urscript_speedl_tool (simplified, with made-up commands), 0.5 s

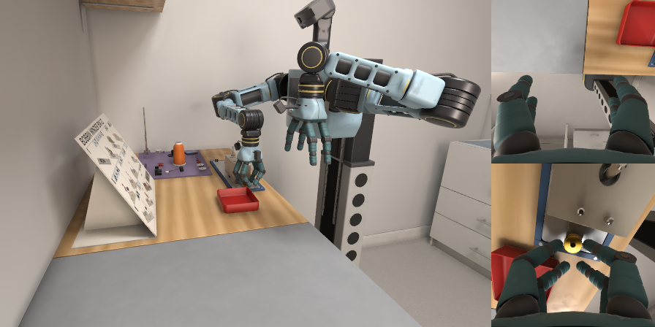R 19 372 1006, 0 100 0, 82 0 57, 27, tips 19 -22 130, 19 22 130, -19 13 128, -19 -13 128. L 153 188 725, 0 100 0, -31 0 95, 112, tips 19 66 131, 19 -66 131, -19 -66 131, -19 66 131. Base. Camera 406, 1 29 96, 100 -2 0

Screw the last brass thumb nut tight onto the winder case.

right: speedl(in_tool([0.009, -0.027, -0.001, -0.01, 0.01, 1.49]), a=5)
right: rq_move(247)
right: set_thumb([0.000, 0.039, -0.014])
right: set_index([0.000, -0.058, -0.024])
right: set_middle([0.000, -0.047, -0.021])
right: set_ring([0.000, 0.048, -0.021])
left: speedl(in_tool([0.000, 0.000, 0.000, 0.00, 0.00, 0.00]), a=5)
left: rq_move(0)
left: set_thumb([0.000, 0.000, 0.000])
left: set_index([0.000, 0.000, 0.000])
left: set_middle([0.000, 0.000, 0.000])
left: set_ring([0.000, 0.000, 0.000])
set_base([0.000, 0.000, 0.000])
